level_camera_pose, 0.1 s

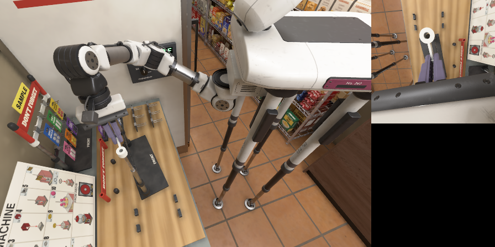R -205 414 279, 11 97 -23, -88 0 -47, 4. Base. Camera 1683, -1 78 63, 100 1 0
R449604320511597477412500453004 B500500500

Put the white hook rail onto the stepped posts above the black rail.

R449605320511597478412500453000
